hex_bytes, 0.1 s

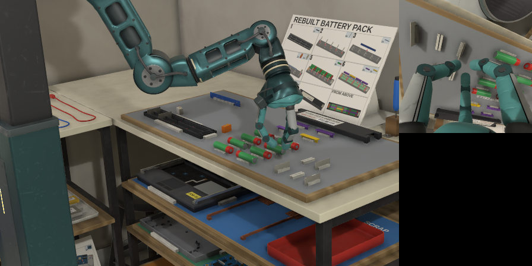R 157 512 1427, -1 100 2, -42 -2 91, 18, tips 0 -18 152, 15 9 152, -15 9 152. Base. Camera 594, -2 32 95, 100 6 0

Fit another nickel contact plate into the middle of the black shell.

7FD6C581680C805785E0E800800800800800800800800800800800800
